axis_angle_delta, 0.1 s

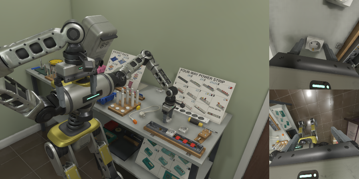R 282 -192 471, 0 0 -100, 0 -100 0, 110. L 262 507 18, 0 0 -100, 3 -100 0, 68. Base. Camera 775 -522 793, -55 70 -45, 77 64 5

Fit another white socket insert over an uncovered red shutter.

left position: 0.1 -0.1 0.0; gripper: 2.8
base: 0.0 0.0 0.0
